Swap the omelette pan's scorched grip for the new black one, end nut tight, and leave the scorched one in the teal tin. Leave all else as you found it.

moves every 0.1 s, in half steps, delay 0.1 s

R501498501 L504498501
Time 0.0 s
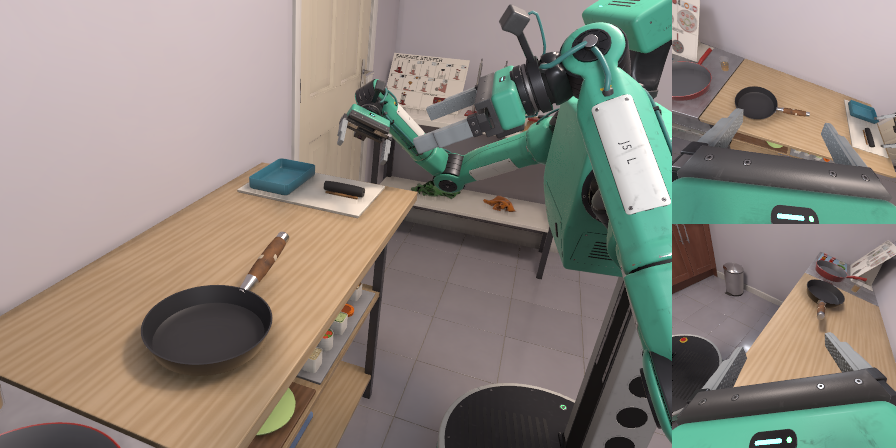C527 R523599546486546412408460494110e600633613 L534545419418548531529488595110e594583337

R503498500e505486517
Re516462545
Re523444561
Re523436561
Re520434555
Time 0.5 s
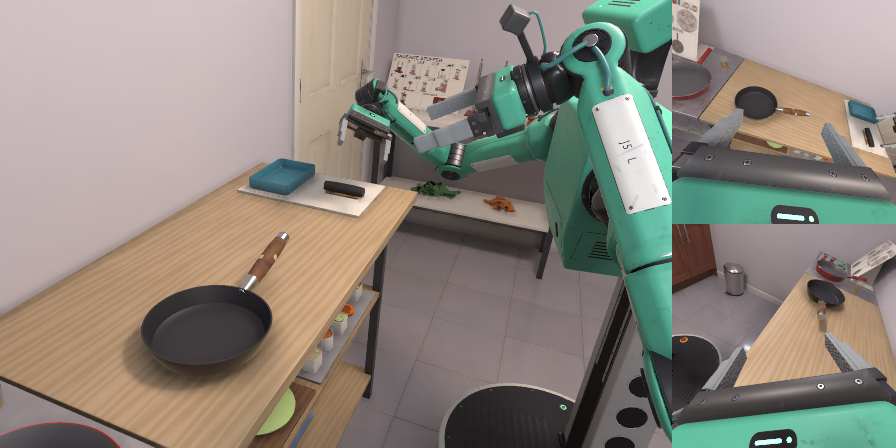C527 R524599546486546412408460493110e602626621 L534545419418548531529488595110e594583337

Re519434548
Re516432543
Re515432538
Re512432533
Re512436527 L503498500
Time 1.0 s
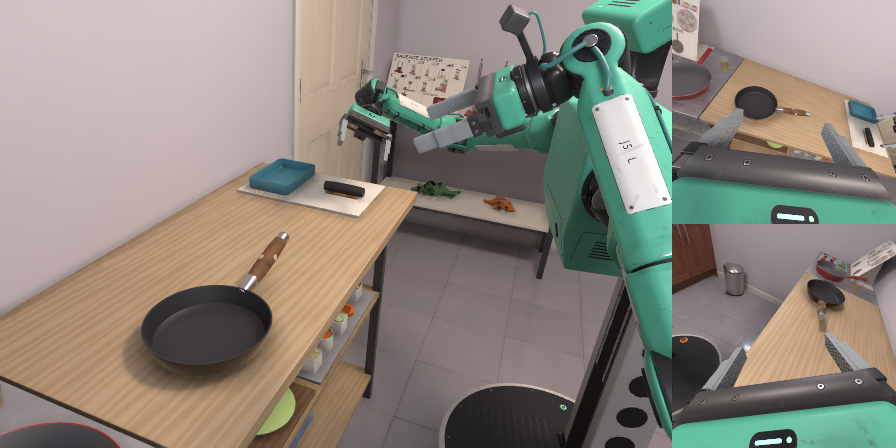C527 R524599546486546412408460494110e608605636 L534545419418548531529488595110e594583337

Re507456516
hold
hold
hold
B502506500
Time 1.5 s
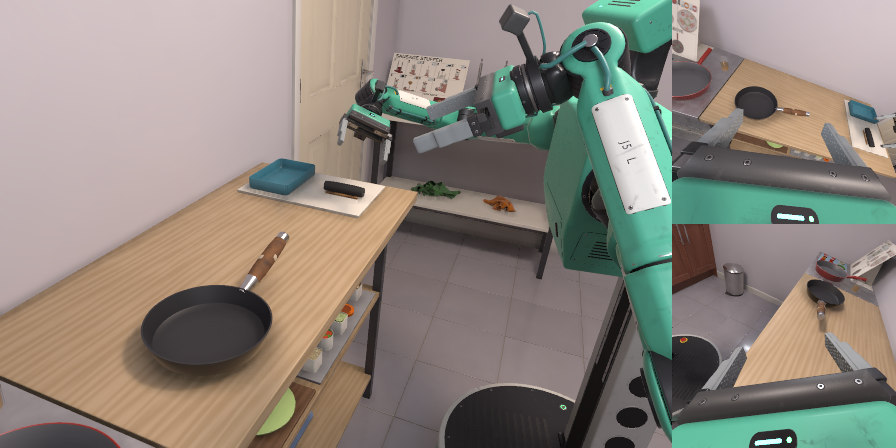C527 R524599546486546412408460494110e610599638 L534545419418548531529488595110e594583337

B507517500
B512530500
B517542500
B521551500
B524557500
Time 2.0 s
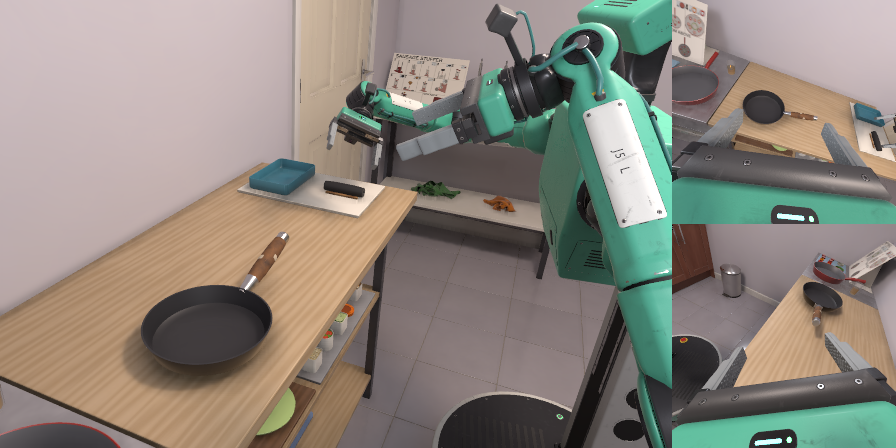C527 R515599535486545412408460494110e602600628 L525545407418548531529488595110e587584328

B524559500
B524558500
B522555500
B520548500
B515539500
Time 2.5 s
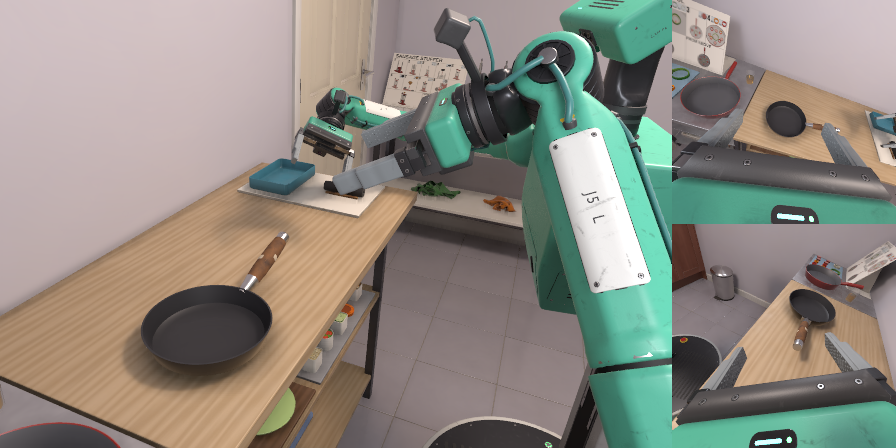C527 R494599506486546412408460494110e581599598 L505545378418548531529488595110e565583297

B511527500
B505513500
hold
hold
hold
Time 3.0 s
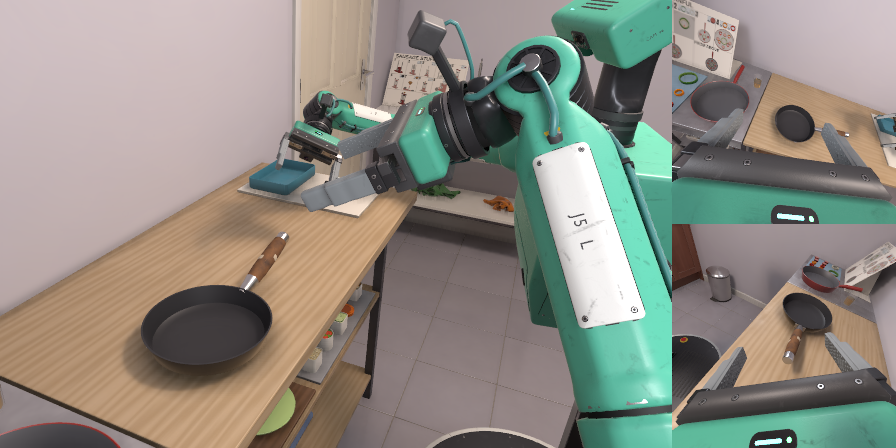C527 R491598501486545412408460494110e577599592 L501545373418548531529488595110e561583291

hold
hold
hold
hold
R503500503497502497491 L497506506500500500490
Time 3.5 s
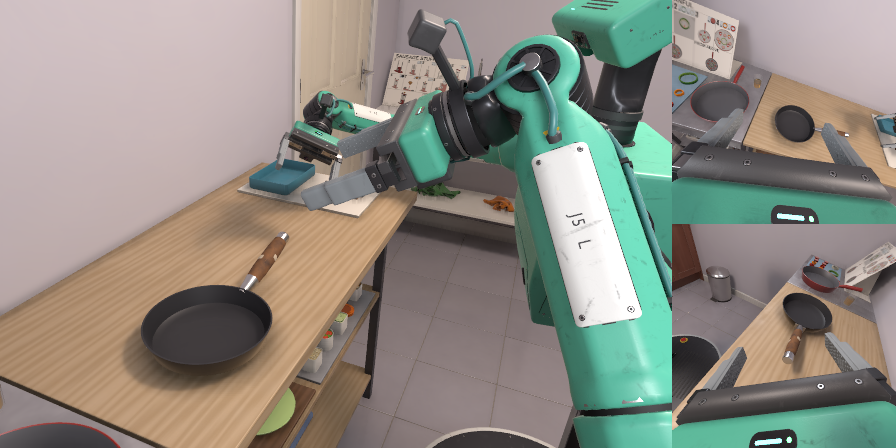C527 R490599500486546412408460494110e576599592 L501545373418548531529488595110e560583291

R500502503496504493482 L487520507500500497480
R497506506493510487500 L472540511500502497500
R497508508490514481490 L460554514500502497490
R497510511486516474500 L447570520500504494500
R496510513483518471491 L442580523502504493490
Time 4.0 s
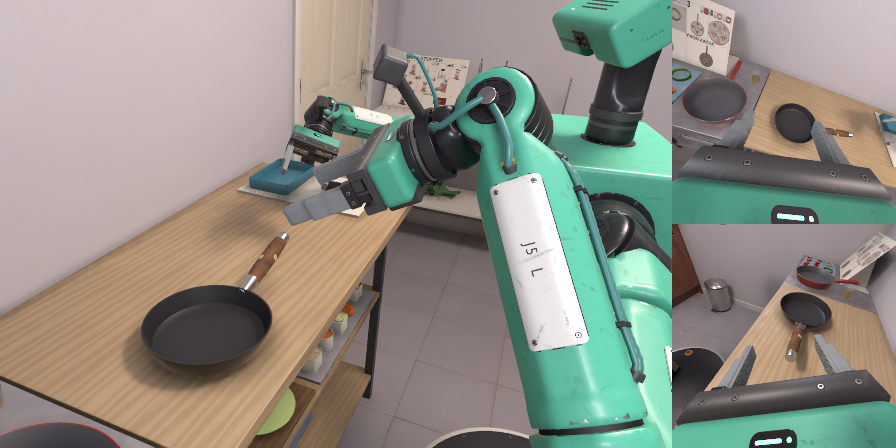C527 R489600502484541410404473505082e578601592 L492556376420550533530487594080e555593294

R496512513483520471500 L437586525502504493500
R493512513483520471491 L437586525500502494490
R494512511483520471500 L437584522499502493500e483544520
R494512514483520471491 L437584522500502492490
R494512514483520471500 L436584523502504493500
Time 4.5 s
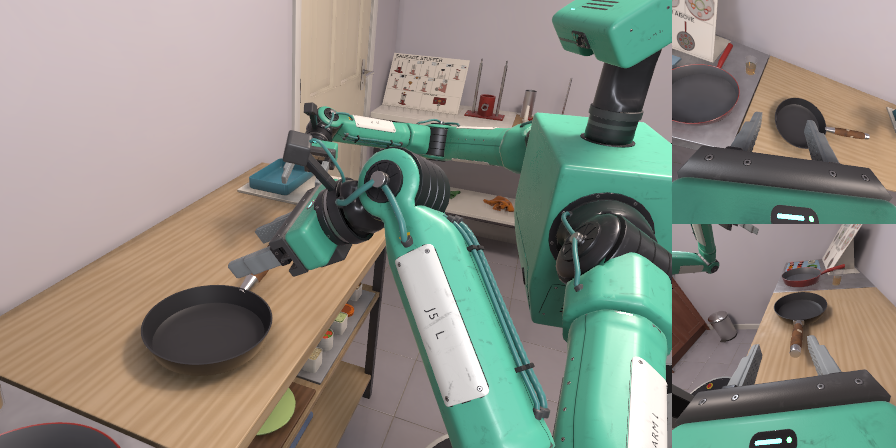C527 R487604505477533408403501524055e583603594 L474579382425556535532484594050e551606299

R493512513483522471495 L437584525500504494490
R494518508485520470500 L437584525502504493500e477552534
R493524504485520470496 L437584525502502493495e475554538
R489534494483520471500 L439584523500504492500e475550538
R489542486483520474500 L445582523500506489495e475542538
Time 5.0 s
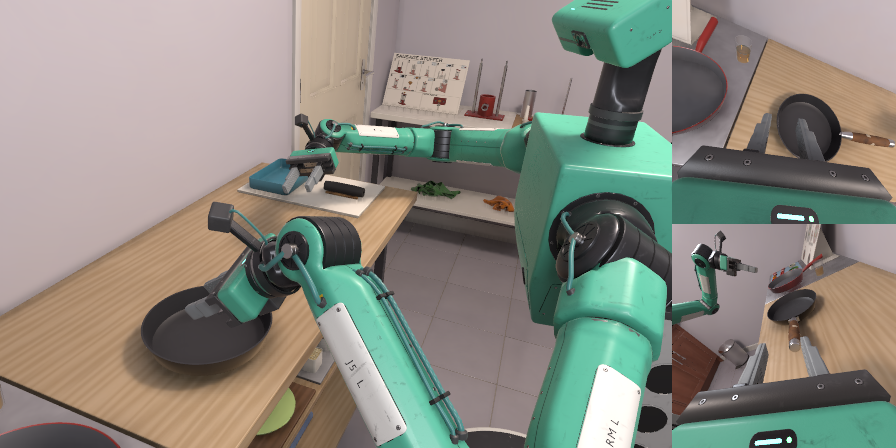C527 R485609507469528409412528538046e586605595 L458600387429560538533481592035e547616305

R490546479486516477500 L457578522502508484500e475534535
R492544477489512480500 L467574521503508480500e477528534
R493532482492510486500 L480564517502510476500
R496520490494506491500 L491552514502510476500
R499508496499504496500 L498536510502508482500
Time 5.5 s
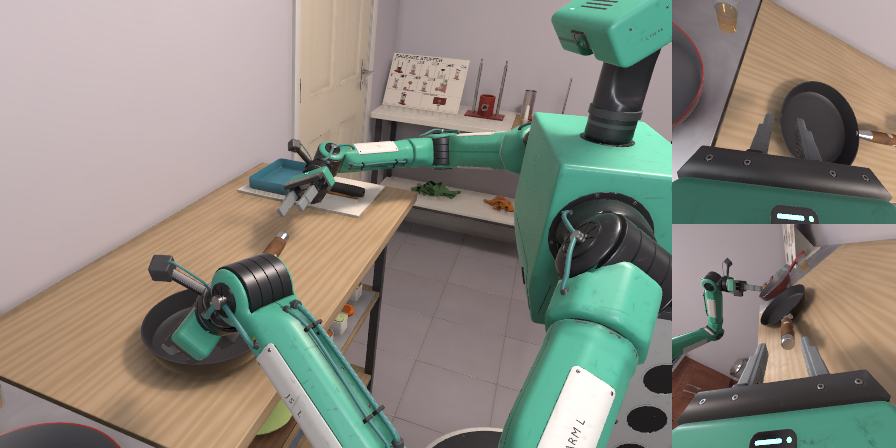C527 R482620502462524410424548544046e586609594 L448621393446572545537472589030e540625315

R501500499 L500522506500506489500
L501508501
hold
hold
hold
hold
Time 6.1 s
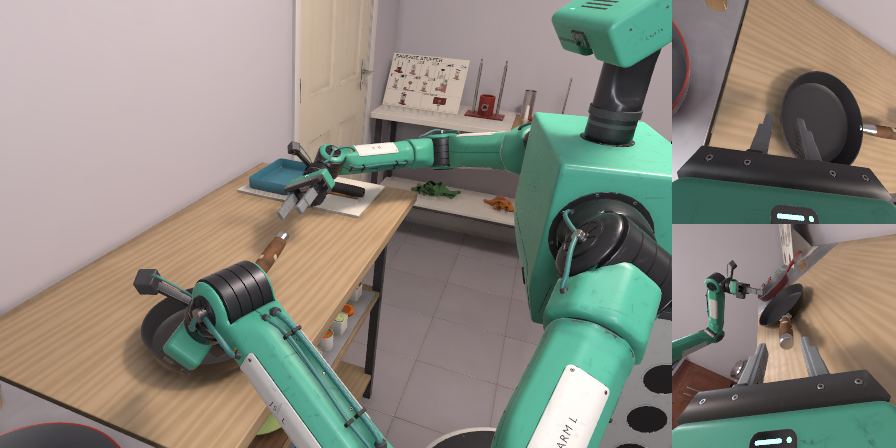C527 R482620502462524411425548545046e586609594 L448624394451574546538470588030e539625316

hold
hold
R503496500
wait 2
L503498500
hold
R501502499497500494500 L500504503
R503504497495502489500 L494514508501500499500
R503508492492506480500 L487530518
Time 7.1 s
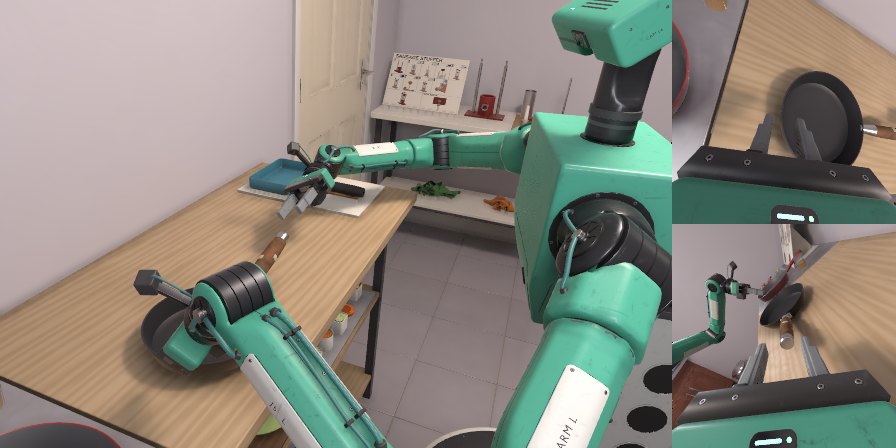C527 R482621501462524411427552545046e585609593 L447625394451574546538470588030e539626317

R503510489488508473500 L481542524501498499500
R503512486486508469500 L477548525
R503514486486508466500 L477546528
R503514486485508464500 L478538524
R503514486485510464500 L486528520
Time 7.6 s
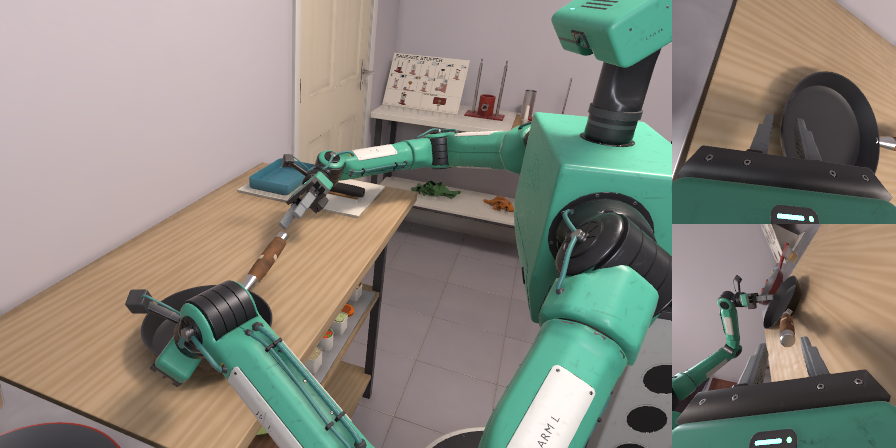C527 R482624498463524410449575542046e584608593 L441637401452574546537469588030e536631323

R504514487485510467500e490490498 L490516513
R504512487488508470500e490492498 L496508507500500500470
R503508492490506476500e492496497 L499502501
R502504493493504484500e494502497 L500500500
R503502497
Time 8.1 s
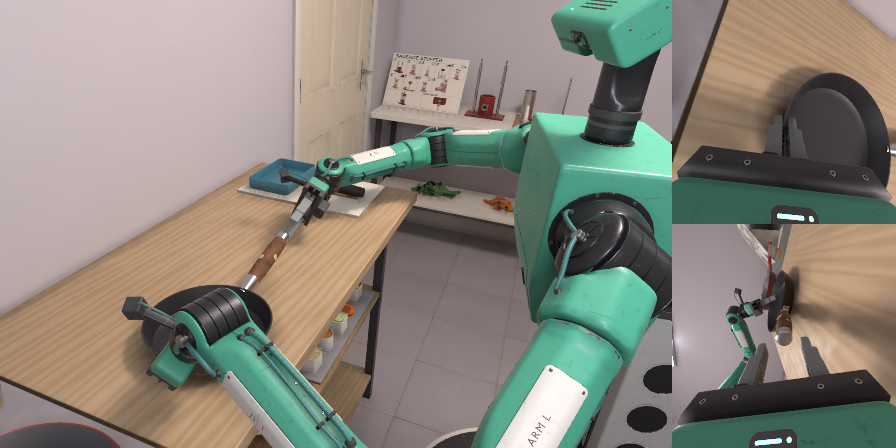C527 R482627495462524411472589536046e583606593 L439640403452574546537469588006e535632325

hold
R503498500500500500500
hold
R501498499
R497500494
R496502487
R492504477
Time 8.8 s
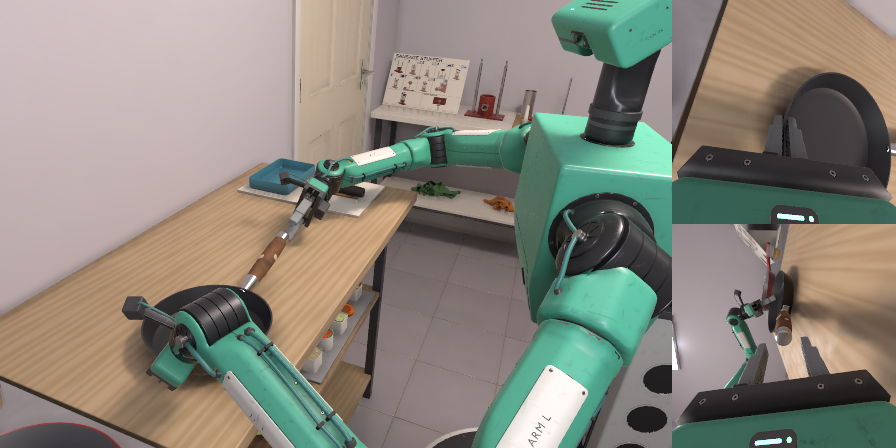C527 R482628494462524411472589536046e581607592 L440640403452574546537469588006e535633325

R489504472
R489504472
R492504474
R493504482
R497502489
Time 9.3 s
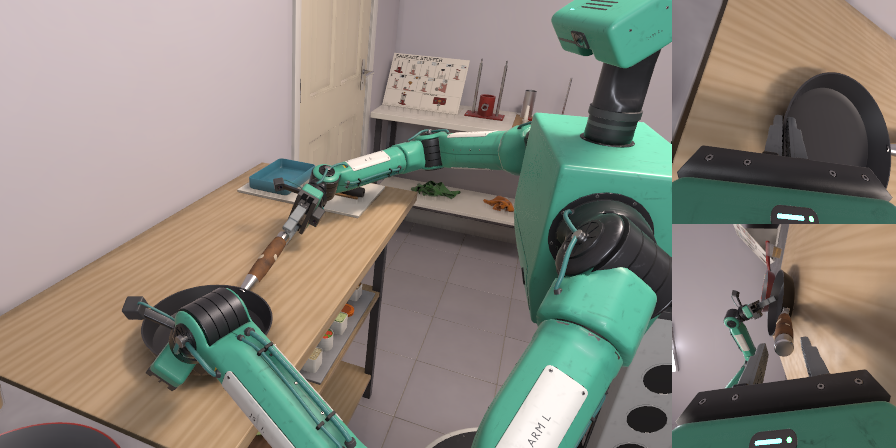C527 R479629487462524411472589536046e576608589 L439640403452574546537469588006e535633325

R501500496
hold
hold
R501498501500500500471
hold
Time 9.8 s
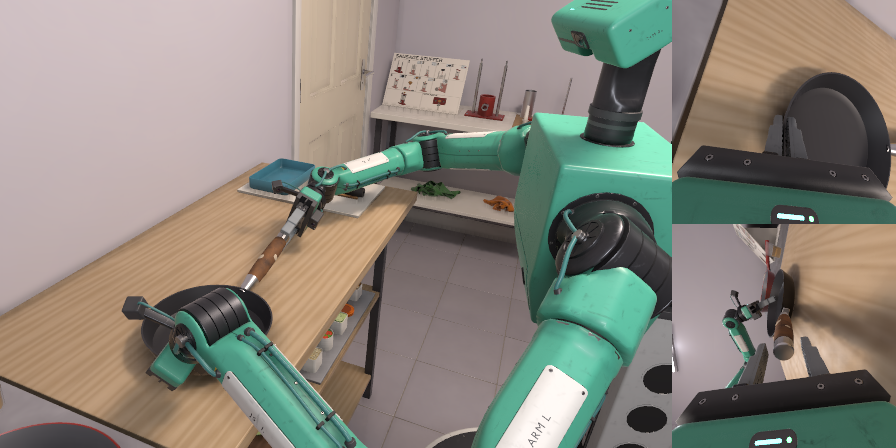C527 R479630486462524411472589536031e576608589 L439640403452574546537469588006e535633325

R501498499
hold
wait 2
R501498499518490538500
R501498499534480578500
R503498500542474598500e506536489
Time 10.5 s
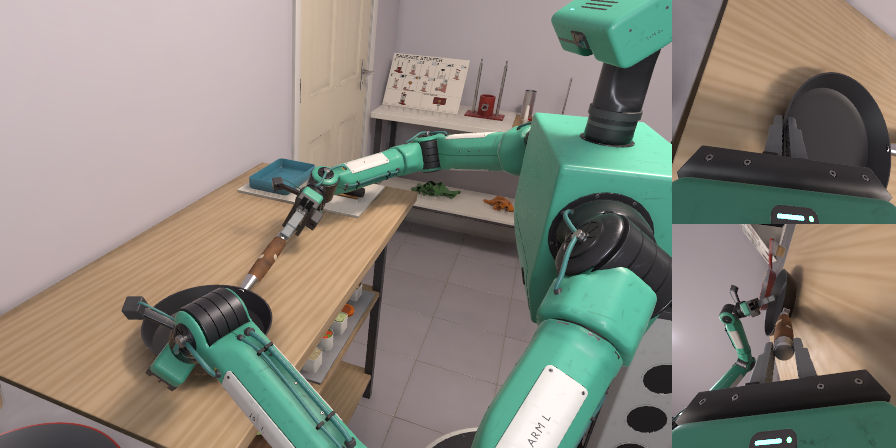C527 R479630486462525411449575542026e576611588 L439640402452574546537469588006e535633325

R503498500542472598500
R501496499542472598500
R503496497542474598500
R503496497541474597500
R501496499541472597500
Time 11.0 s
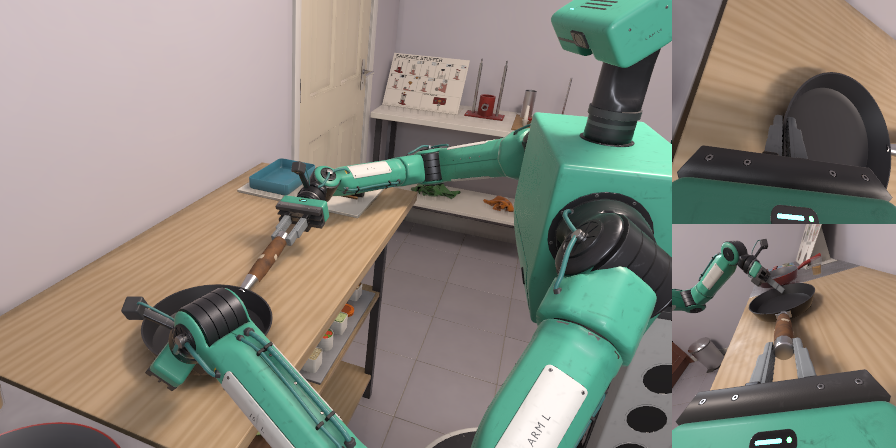C527 R479630487462525411408490537026e579620585 L439640403452574547537469588006e535633325

R501498499540472598500e502536482
R504498499540472598500
R504496499541472597500
R503496497541472597500
R503498497541472597500
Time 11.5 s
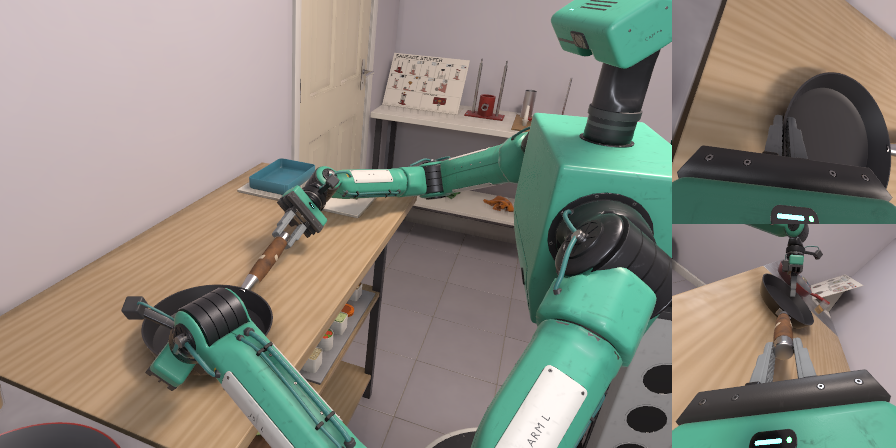C527 R479630487462525411449414498026e580629581 L440640403452574547537469588006e535633325

R504498499538474591500
R503498500526484558500
R503498500508494517510
R501498499485508464500e494486506
R503498500467520423500
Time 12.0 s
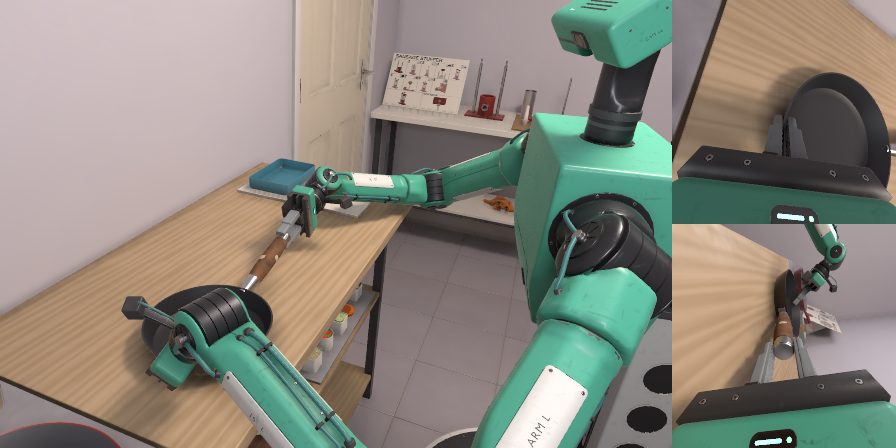C527 R479630486462525411480404482036e580632579 L440640403452574547537469588006e535633325

R501498501459526403500
R503500500458528399500
R501498501458528399500e491466517
R503498500456528398500
R503498500455528399500
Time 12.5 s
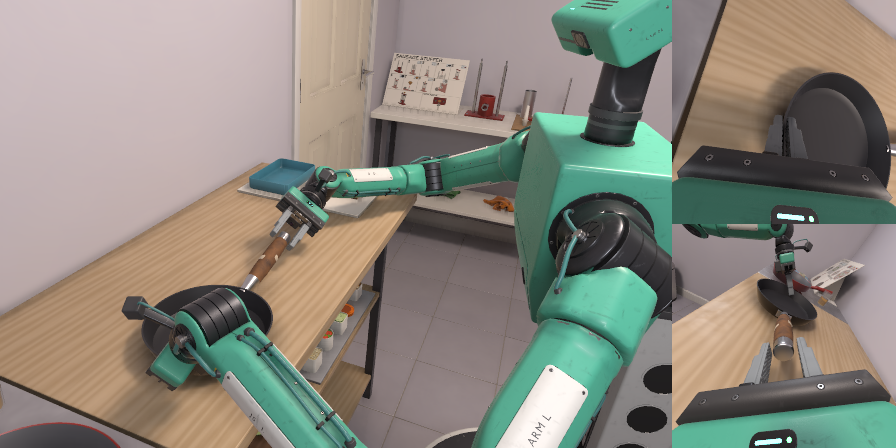C527 R479630486462525411413457525036e579624583 L440640403452574547537469588006e535633325

R503498500456528400500
R501498501458528399500e488460514
R500498500458528399500
R501498501456528400500
R503498500456526400500
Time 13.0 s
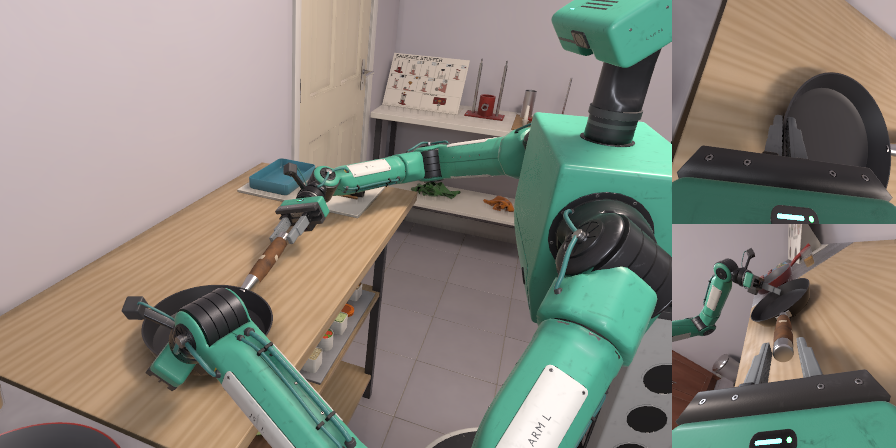C527 R479630486462525411427551546036e577614587 L440640403452574547537469588006e535633325

R503498500455526399500e487458510
R503498500458528399500
R501498501458528399500
R503498500458528399500
R503498500458528399500
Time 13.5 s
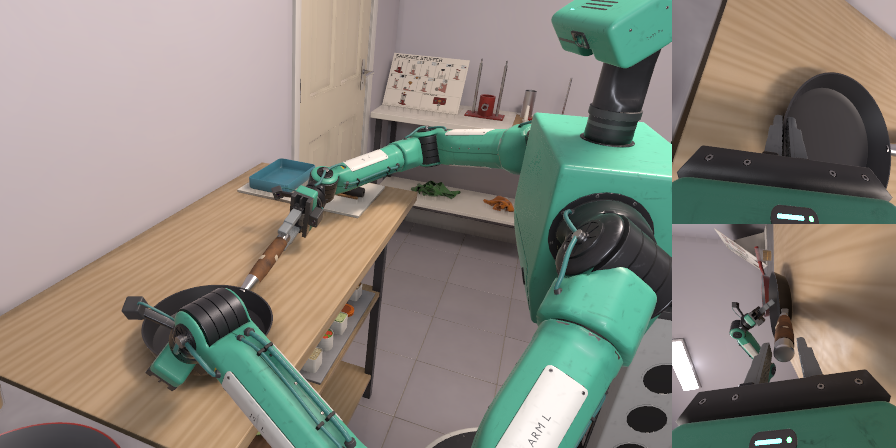C527 R479630486462525411511597522036e575603590 L440640403452574547537469588006e535633325

R503498500459526406500
R501498501474516439500
R501498501493504482481
R501498499515490536500
R501498499531478578500
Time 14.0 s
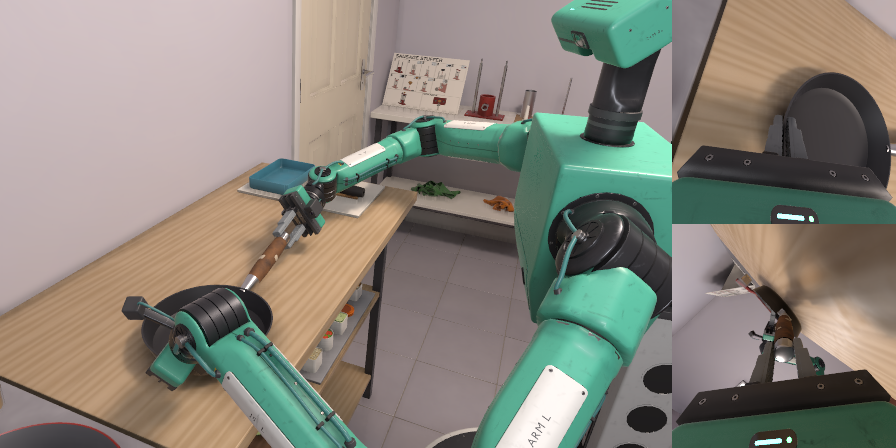C527 R479630487462525411546589505026e574599590 L439640403452574546537469588006e535633325

R504498499542472598500
R504498499544472602500
R503498500544472602500
R503500500542472601500
R503500500542472601500
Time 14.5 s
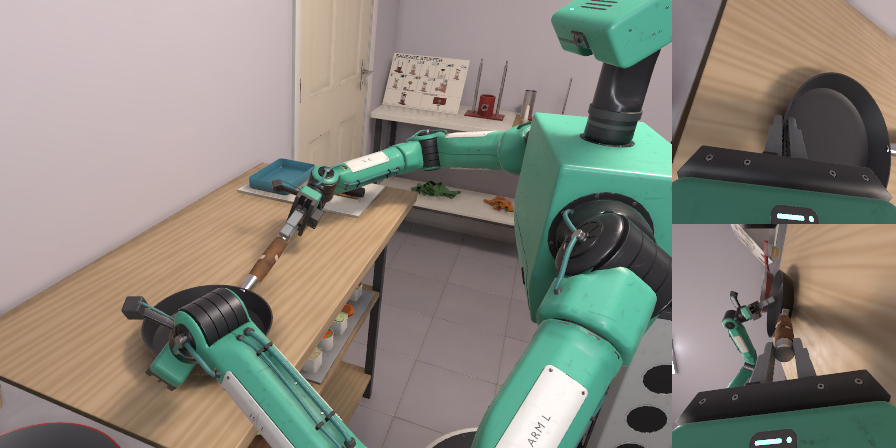C527 R479630487462525411456580541026e576610588 L439640403452574546537469588006e535633325

R503500500542472601500e506540486
R501500499542472601500
R501500499542472601500
R503500500542472601500
R503500500542472601500
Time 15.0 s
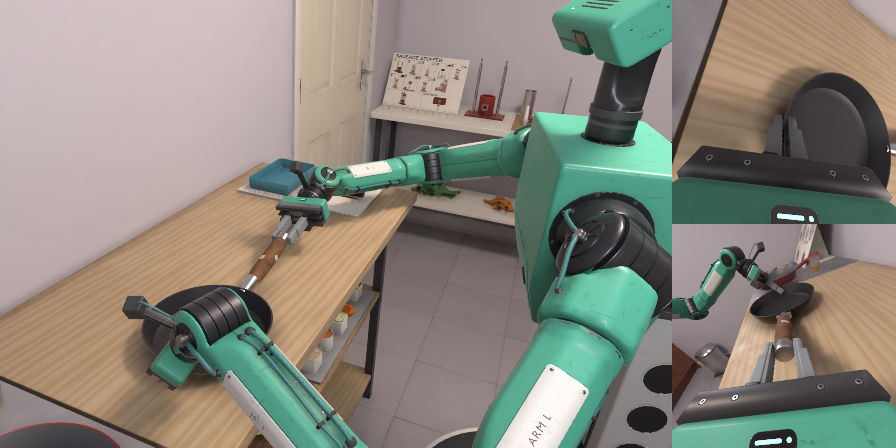C527 R479629486462525411408496538026e579620585 L440640403452574546537469588006e535632325

R500500500542472601500e502536482
R500500500544472602500
R500500500544472602500
R501500501542472601500
R501500501544472600500
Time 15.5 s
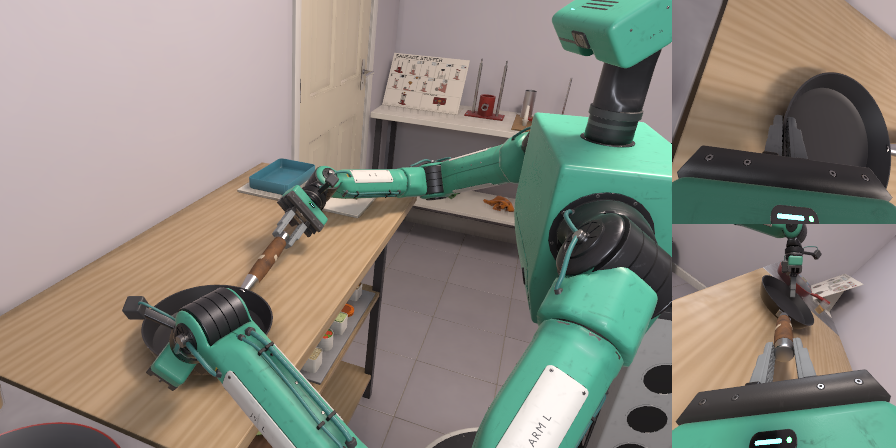C527 R479630487462525411447415499026e580630580 L440640403452574546537469588006e535633325

R501500501541474594500e500524483
R501500499527484563500
R501498499508496520510
R501498499485510464500
R503498500467520423500
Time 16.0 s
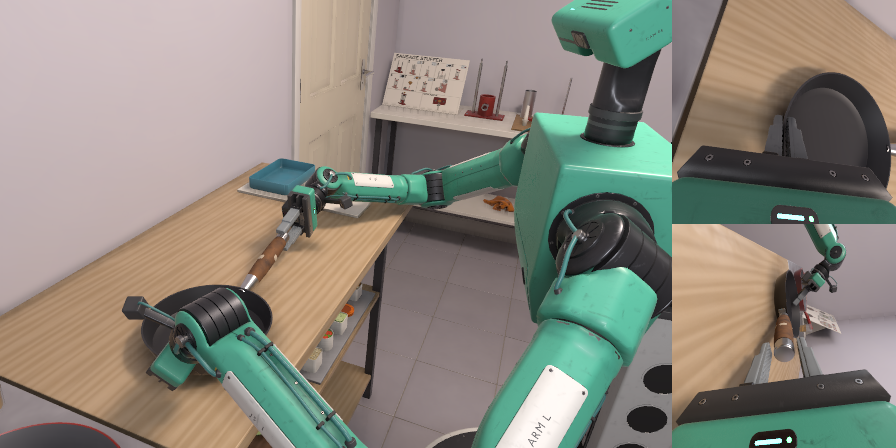C527 R479630486462524411480404482036e581632579 L439640403452574546537469588006e535633325

R501498501459526403500
R501498501456528398500
R503498500456528398500e491464517
R503498500458528399500
R503498500456528400500
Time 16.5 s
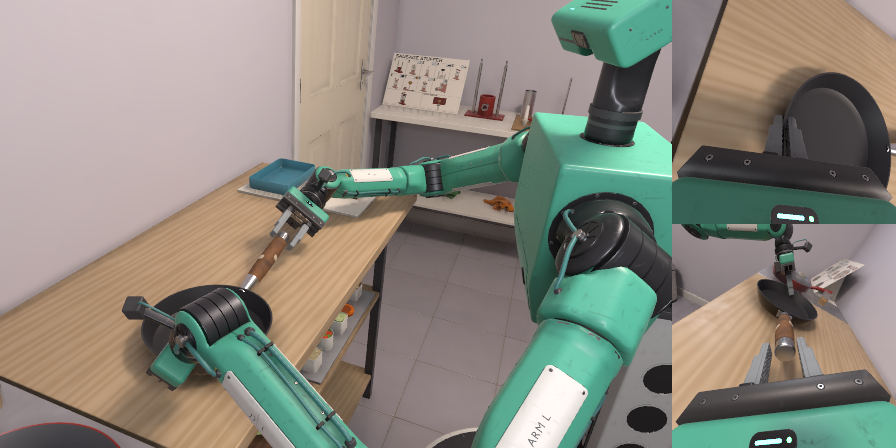C527 R479630486462525411413457525036e579624583 L439640403452574546537469588006e535632325

R503498500456528400500
R501498501458528399500
R500496500458526399500e487460513
R503498500456526400500
R503498500456528400500
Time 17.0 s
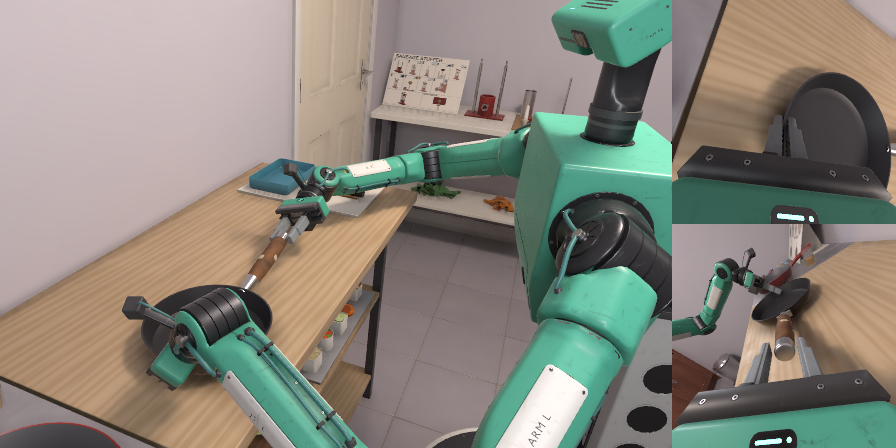C527 R479630486462525411427552545036e577615587 L439640403452574546537469588006e535632325

R503498500458528399500
R501498501456528398500
R501498501458528399500e486456508
R503498500458528399500
R503498500456526400500
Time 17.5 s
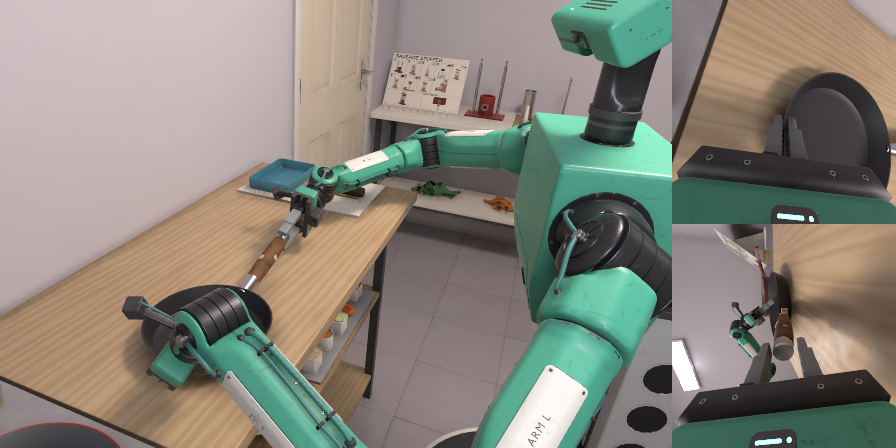C527 R479630487462525411502596526036e575607589 L439640403452574546537469588006e535633325

R503498500459524406500
R501498501474516439500
R501498499490508476500
R503500500499502496500
hold
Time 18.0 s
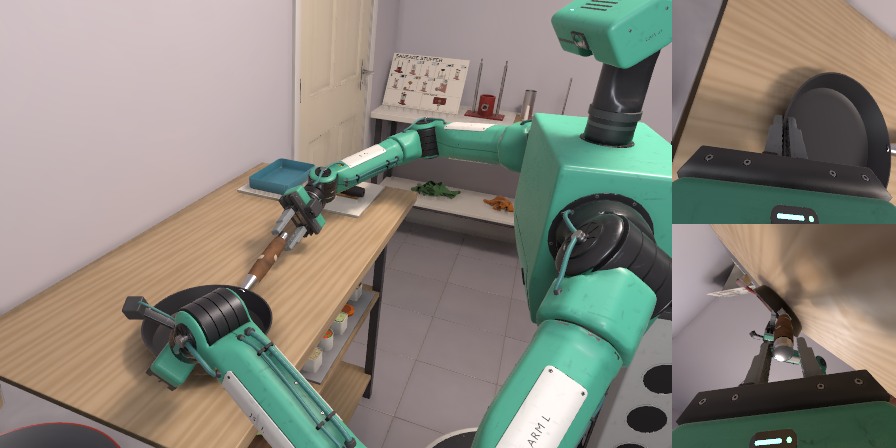C527 R479630487462525411555583499036e574599590 L439640403452574546537469588006e535633325

hold
R501498499
hold
hold
R503498500518488541481
R503498500534478581500
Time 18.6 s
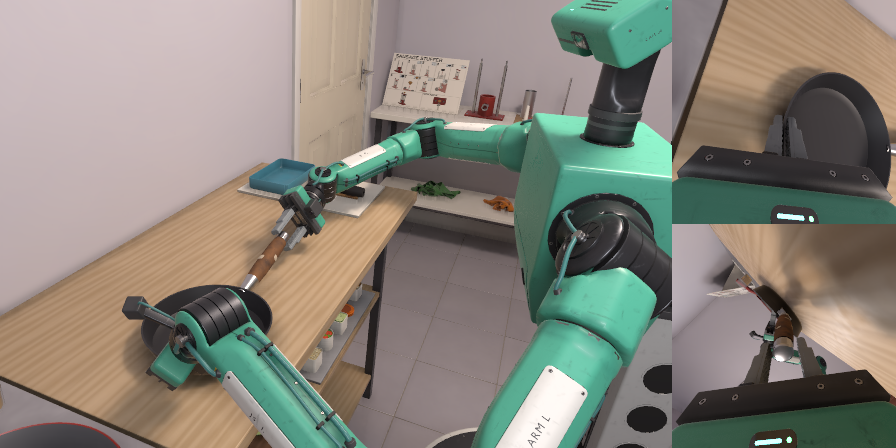C527 R479630486462525411553585501036e573599590 L439640403452574546537469588006e535633325

R503498500542474601500
R503498500542472601500e506536492
R503498500542472601500
R503498500542474601500
R503498500544474602500
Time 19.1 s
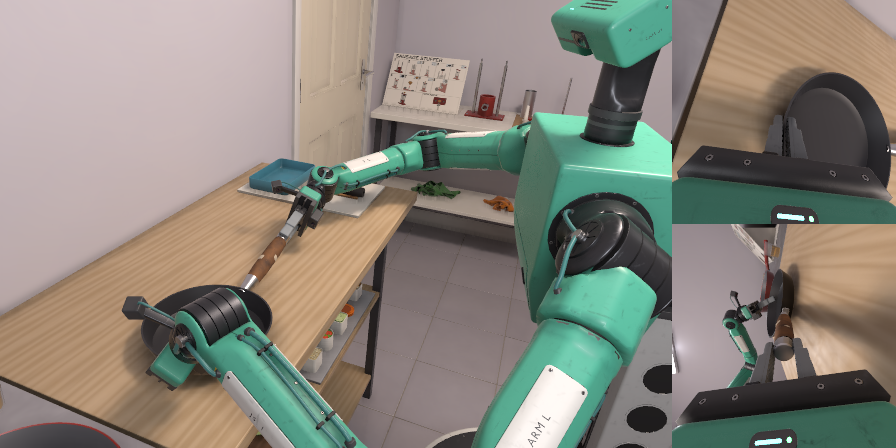C527 R479630487463525411465586538026e576608589 L439640403452574546537469588006e535633325

R501498501544472602500
R501498501542472601500
R503496500542472601500
R503496500542472601500
R503496500542472601500e503536483
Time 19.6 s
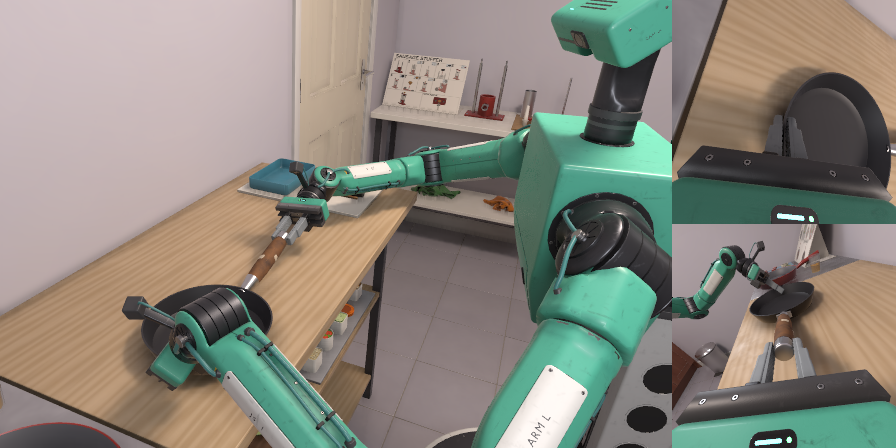C527 R479630487462525411408496538026e579621585 L439640403452574547537469588006e535633325

R503496500542472601500
R503496500542472601500
R503498500544472602500
R503498500542472601500e503532480
R503498500542472601500
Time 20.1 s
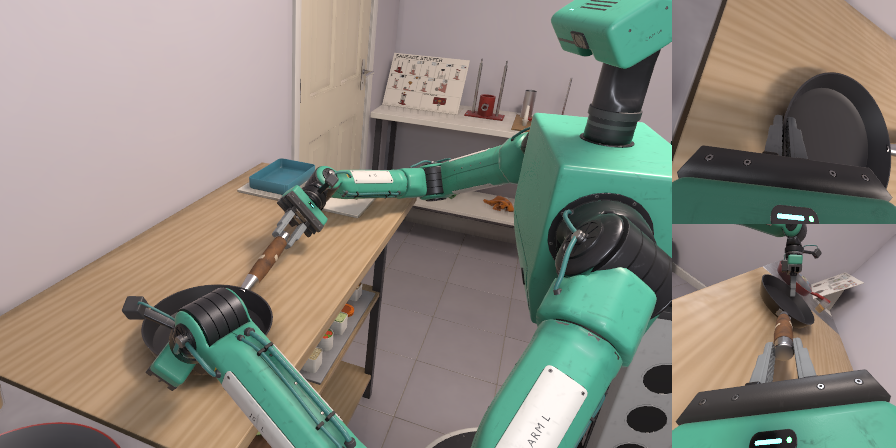C527 R479630487462525411447415499026e580630580 L439640403452574547537469588006e535633325

R503498500540474595500
R503498500527482563500
R503498500508494520510
R503498500485508464500
R503498500467520423500
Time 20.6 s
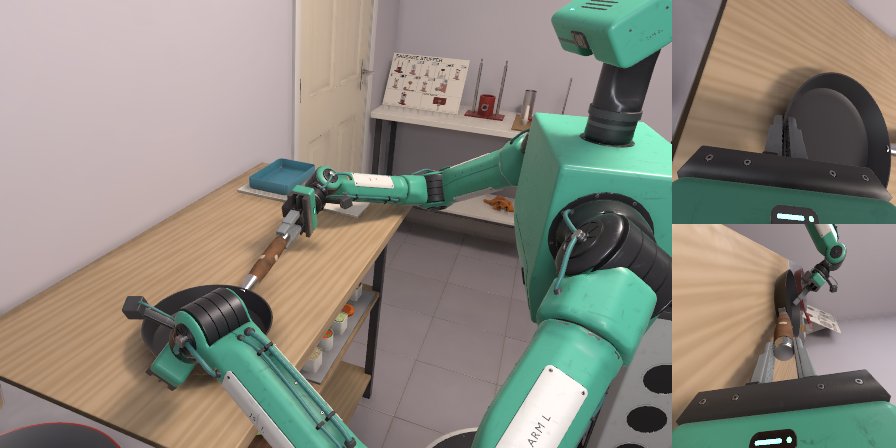C527 R479630487462525411481404482036e581633578 L439640403452574546537469588006e535633325

R503498500458526402500e493468518
R503498500455528399500
R501498501458528399500
R501498501458528399500
R500496500458528399500
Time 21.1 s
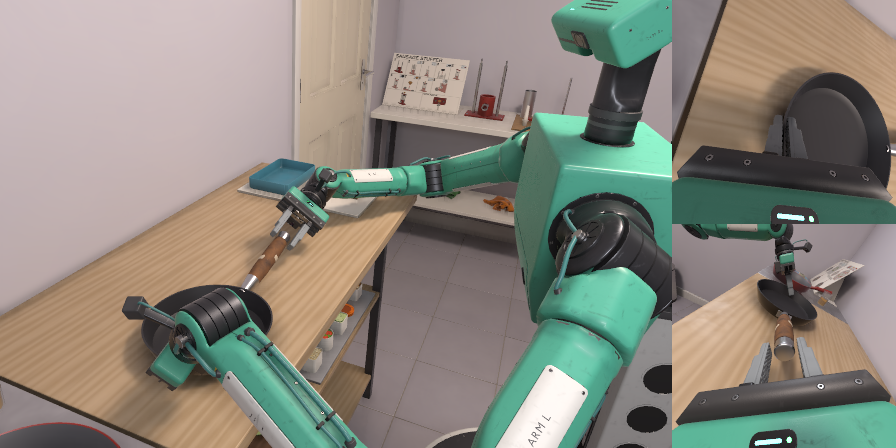C527 R479630487462525411413457525036e579625583 L439640403452574546537469588006e535633325

R503498500455526399500
R503498500455528399500e491464514
R503500500458528399500
R503498500458526399500
R503498500456526400500
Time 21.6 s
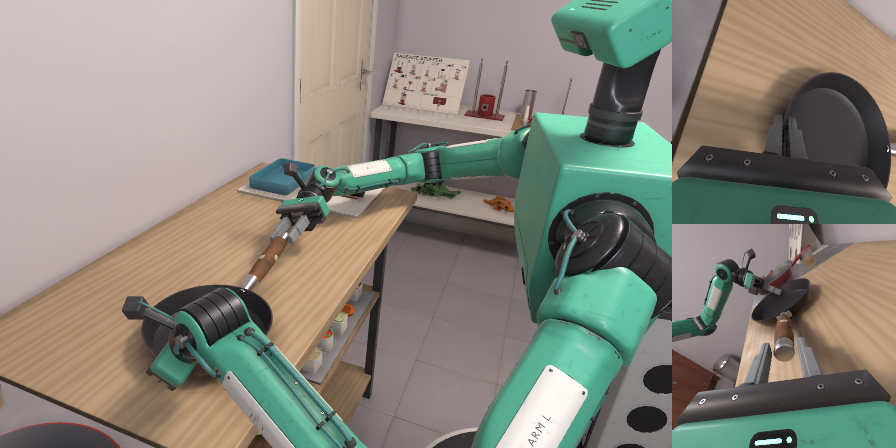C527 R479630487462525411427552545036e578615587 L439640403452574546537469588006e535633325

R503498500458528399500
R501498499458528399500
R503498500458528399500
R501498501458528399500e486456505
R501498501458528399500
